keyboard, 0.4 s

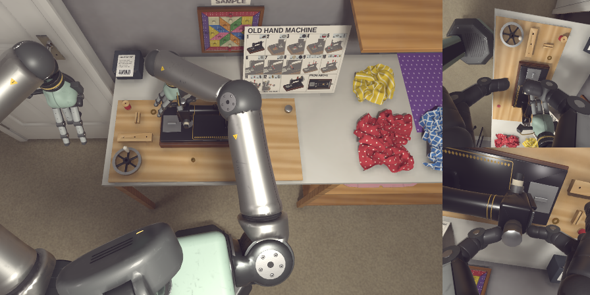R -153 975 527, 3 100 -3, -96 2 -27, 29, tips 0 -26 129, 23 90 138, 0 21 130, -23 93 137. L -411 761 392, 0 100 -1, -8 1 100, 16, tips 0 17 129, 23 -103 129, 0 -16 130, -23 -102 129. Base. Camera 1199, -1 94 34, 100 1 0

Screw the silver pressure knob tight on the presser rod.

R> d1 s2 k2 q47 j1 x2 index 0 6 -4 ring 0 3 -2
